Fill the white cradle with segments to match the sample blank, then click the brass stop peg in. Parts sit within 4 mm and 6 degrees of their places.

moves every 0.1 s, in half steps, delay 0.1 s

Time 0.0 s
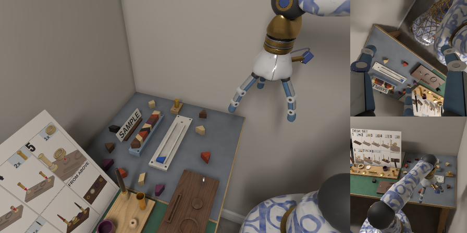C543 R552596365500600500474500403142t500418647i571541647m429541647e608524307

hold
B501497506
B504491521
B507484540
B509479551
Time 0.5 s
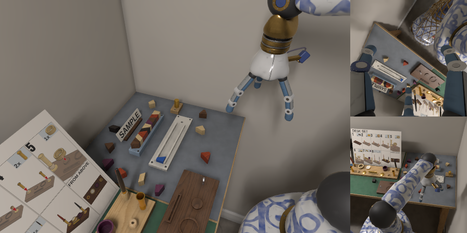C543 R548595367500600500480500402142t500418647i571541647m429541647e607524311

B509479551
B507483540
B504491522
hold
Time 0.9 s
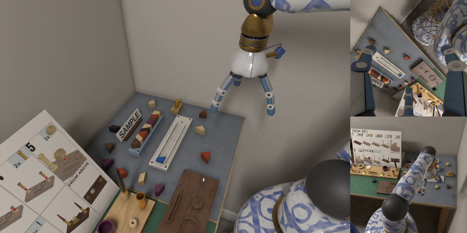C543 R539596369501600499491500400142t500418647i571541647m429541647e603524320

hold
hold
hold
hold
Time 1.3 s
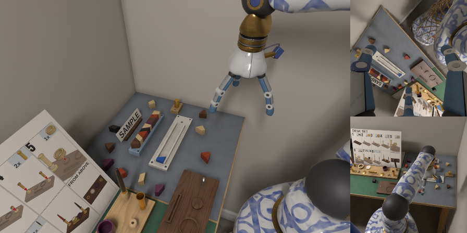C543 R539596369500600500491500400142t500418647i571541647m429541647e603524320

hold
R500496500
R500486500e500486500
R500468500e500468500
R500454500e500456500
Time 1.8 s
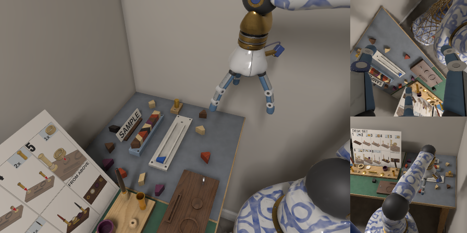C543 R539592369500600500491500400142t500418647i571541647m429541647e604521320

R500448500e500454500
R500448500e500456500
R500456500e500456500
R500472500e499460501
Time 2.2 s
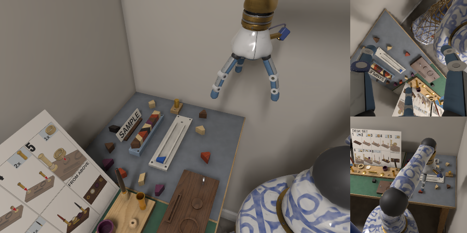C543 R539582369500600500491500400142t500418647i571541647m429541647e604512320

hold
hold
hold
hold
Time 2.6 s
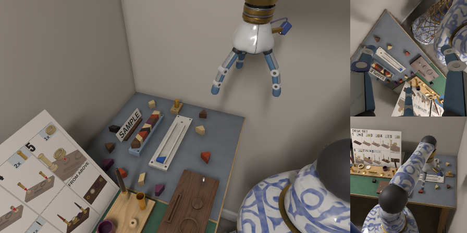C543 R539581369500600500491500400142t500418647i571541647m429541647e603509320

hold
Rt500507500i494497500m506497500
Rt500517504i482490504m518490504
Rt500544507i473485506m527485506
Rt500544504i474485503m526485503
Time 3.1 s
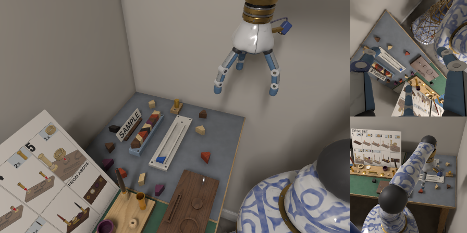C543 R539580369500600500491500400111t500438651i556532650m444532650e603509320

Rt500547496i480488500m520488500
Rt500548482i487492497m513492497
Rt500545474i490494496m510494496
Rt500538464i493496496m507496496
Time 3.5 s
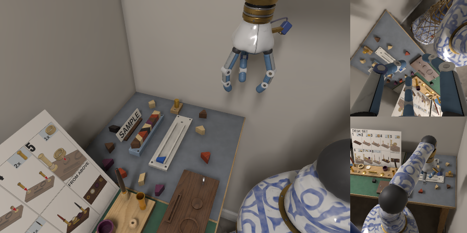C543 R539580369500600500491500400037t500502638i534520649m466520649e603509320

Rt500527467
Ri498499499
Rt500506488
Rt500501495
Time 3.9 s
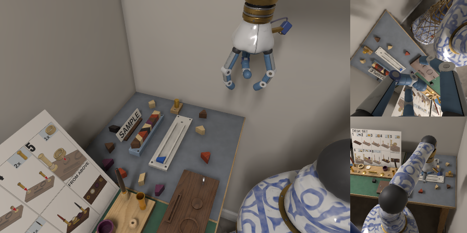C543 R539580369500600500491500400048t500528606i530517647m470517646e603509320

R497502500t500500497
R477510502t500500498
R452522504500496500500
R418538508500488500500
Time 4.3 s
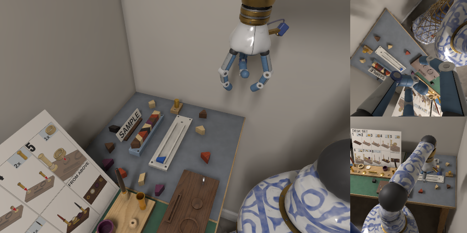C543 R536582369500600499491499400049t500529602i530517647m470517646e602508321

R395552510500480500500
R389552510500476500500t500500501
R392546510501474501500e295504425
R389546512506472503500e321530450
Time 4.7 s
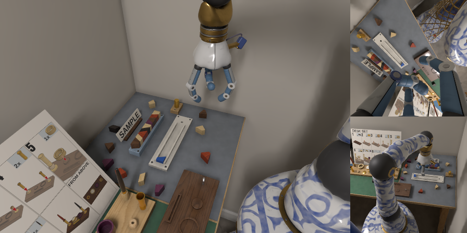C543 R515592371501600499505499400049t500529602i529517647m470517646e571503316

R385558516503470503500e349544487
R375562515500466503500e371552507
R372564512500466503500e397552530
R375562512500468503500e422550548
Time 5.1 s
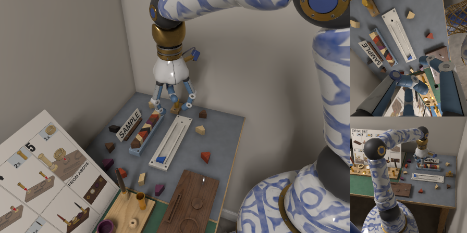C543 R488605374502600500530499405049t500529602i529517647m470517646e532515312

R375560512500468503500e433552557
R372560512500466503500e435560562
R372560512501466504500e437568564
R376562513501472504500e435580557
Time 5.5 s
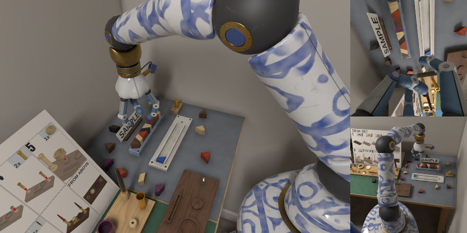C543 R462618376502600500551499414049t500529602i529517647m470517646e517528324

R383564512501480504500
R405562509500488503500
R437554506
R470536503
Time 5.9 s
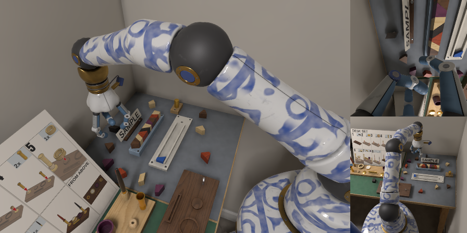C543 R443631378502600500560499420049t500529602i529517647m470517646e505546332

R489516502
hold
hold
hold
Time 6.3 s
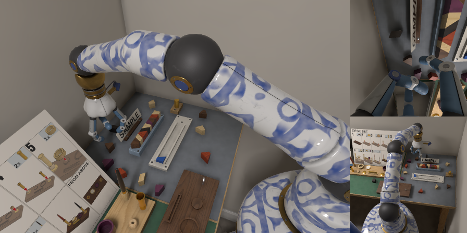C543 R441633378501600500559500420049t500529602i529517647m470517646e505548333

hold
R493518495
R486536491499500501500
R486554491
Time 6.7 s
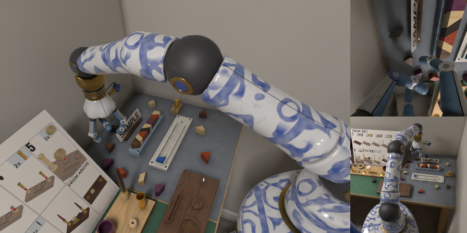C543 R440636377500600500559500420049t500529602i529517647m470517646e504550333

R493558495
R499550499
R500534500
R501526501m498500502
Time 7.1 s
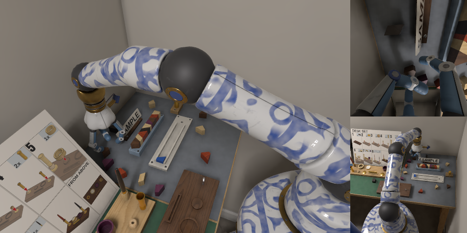C543 R438644376499600499559500420047t500529602i529517647m472516644e502553334

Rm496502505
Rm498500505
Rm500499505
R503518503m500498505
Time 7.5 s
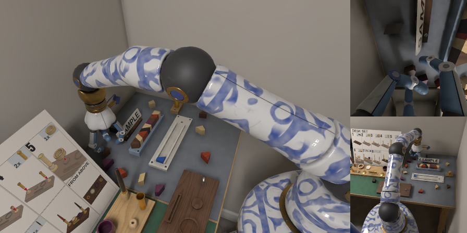C543 R438644376498600498560499420046t500529602i529517647m474516644e502554334

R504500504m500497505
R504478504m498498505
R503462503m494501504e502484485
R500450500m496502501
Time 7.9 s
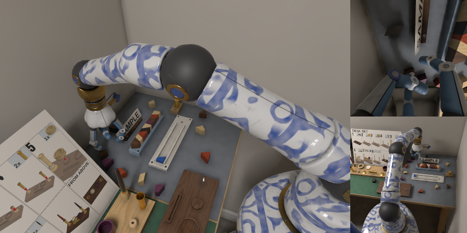C543 R439642377499600498559499419047t500529602i529517647m472514649e503553334

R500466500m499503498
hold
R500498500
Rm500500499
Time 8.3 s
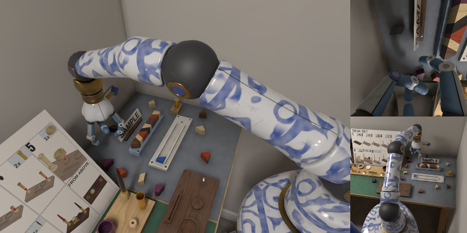C543 R439636377500600500559500419049t500529602i529517647m470517648e503550332

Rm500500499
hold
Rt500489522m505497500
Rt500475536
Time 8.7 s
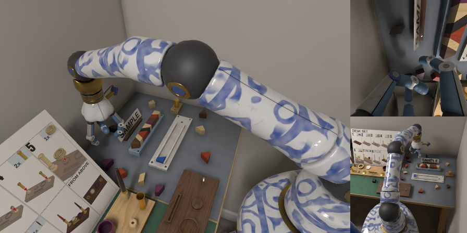C543 R439636377500600500559500420048t500528603i529517647m471517647e503550332

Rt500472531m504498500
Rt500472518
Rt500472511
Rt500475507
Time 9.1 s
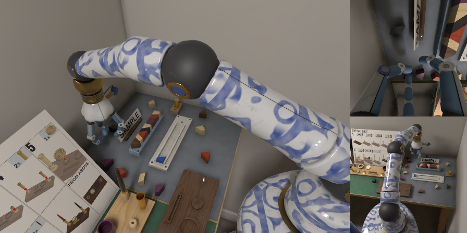C543 R439636377500600500559500420032t500492641i529517647m475514647e503550332

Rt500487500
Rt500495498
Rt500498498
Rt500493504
